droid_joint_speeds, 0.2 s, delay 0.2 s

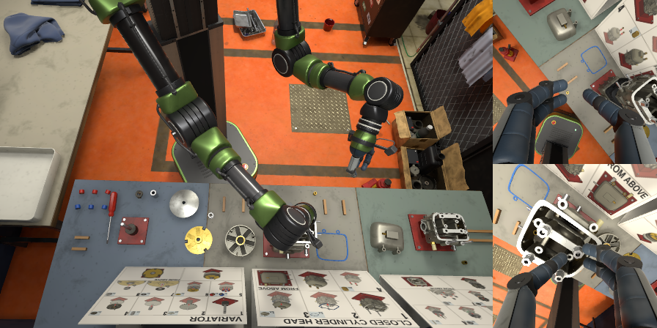R joints -11 40 57 41 -94 95, 676 -27 252, 0 1 -100, 17 -98 -1, 21, tips 0 -19 146, 12 19 147, -12 19 147. L joints 9 14 106 42 -89 104, 626 230 313, 37 1 -93, 32 -94 12, 21, tips 0 20 146, 12 -18 146, -12 -18 146. Torso joints 791. Base. Camera 740 -253 1080, -34 23 -91, 48 88 4

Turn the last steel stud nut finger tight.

[0.08, 0.12, -0.21, 0.00, 0.01, -0.14, 0.83, 0.000, 0.000, 0.000, 0.000, 0.000, 0.000, 0.000, 0.000, 0.000, 0.00, 0.00, 0.00, 0.00, 0.00, 0.00, 0.83, 0.000, 0.000, 0.000, 0.000, 0.000, 0.000, 0.000, 0.000, 0.000, 0.000, 0.000, 0.000, 0.00]
